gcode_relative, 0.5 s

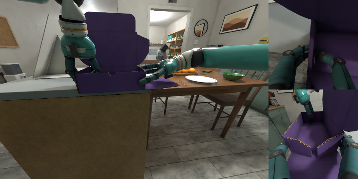R 535 -96 165, 4 96 -28, 100 -5 0, 126, tips 0 -74 145, 12 77 145, -12 76 145. L 543 105 159, 33 10 -94, 0 -99 -11, 3, tips 0 9 141, 12 -11 145, -12 -10 145. Base. Camera 193 -16 252, 91 -16 -38, -17 -98 0

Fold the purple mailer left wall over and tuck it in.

T1 G91 G1 X0.2 Y-0.5 Z-0.2 A0.0 B0.0 C0.0 S117.9
T1 M100 (thumb) 0.0 5.6 2.0
T1 M100 (index) 0.0 -4.6 0.9
T1 M100 (middle) 0.0 -8.0 1.8
T2 G91 G1 X0.8 Y0.4 Z10.1 A-3.6 B0.1 C-1.1 S0.0
T2 M100 (thumb) 0.0 6.0 5.0
T2 M100 (index) 0.0 -6.4 3.9
T2 M100 (middle) 0.0 -6.6 3.9
